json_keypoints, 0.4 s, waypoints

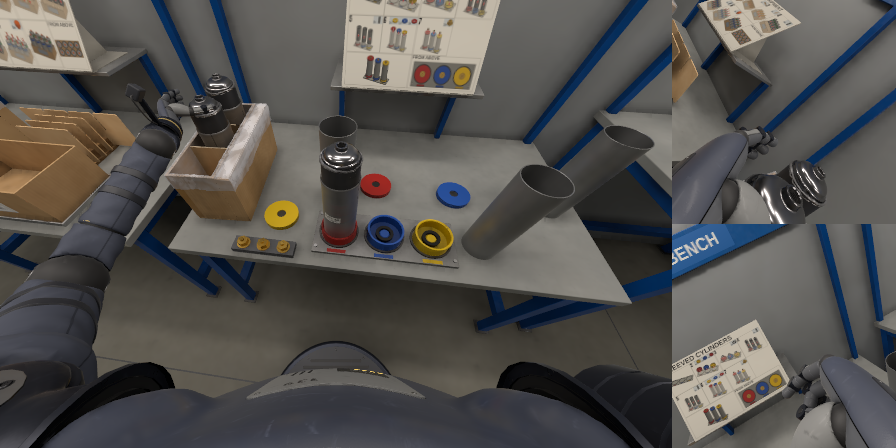R 498 -362 1312, 62 61 -50, 71 -71 0, 38, tips 15 10 125, 15 83 125, 6 44 74, -10 40 66, -22 39 60. L 782 400 1024, 86 -50 -10, -50 -87 0, 96, tips 15 25 115, 21 -119 116, 4 -119 117, -13 -120 113, -29 -116 93. Base. Head 0 55. Camera 122 0 1345, 57 0 -82, 0 -100 0
{"right": {"points": [423.7, -435.1, 1371.8, 477.1, -341.3, 1311.8, 518.1, -382.5, 1312.0], "thumb": [14.6, 10.3, 124.7], "index": [14.9, 83.1, 125.3], "middle": [6.2, 43.7, 74.3], "ring": [-10.1, 40.3, 66.0], "little": [-21.6, 38.7, 59.9]}, "left": {"points": [678.3, 460.3, 1036.5, 752.5, 350.3, 1023.9, 810.7, 450.7, 1024.2], "thumb": [14.9, 25.2, 115.2], "index": [21.4, -119.0, 115.9], "middle": [3.8, -119.1, 117.2], "ring": [-12.5, -120.1, 113.4], "little": [-28.5, -116.4, 92.9]}, "base": [0.0, 0.0, 0.000], "head": [-0.001, 0.960]}

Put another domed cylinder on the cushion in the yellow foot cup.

{"right": {"points": [423.6, -435.3, 1371.7, 476.9, -341.4, 1311.7, 518.1, -382.8, 1311.9], "thumb": [14.6, 10.4, 124.7], "index": [14.9, 82.5, 125.3], "middle": [6.2, 43.7, 74.4], "ring": [-10.1, 40.4, 65.4], "little": [-21.3, 38.6, 59.9]}, "left": {"points": [699.9, 446.8, 986.6, 774.3, 336.9, 974.3, 832.3, 437.3, 974.6], "thumb": [14.8, 25.3, 115.5], "index": [21.5, -118.4, 116.2], "middle": [3.8, -119.0, 117.4], "ring": [-12.5, -120.2, 113.3], "little": [-28.7, -115.9, 93.4]}}
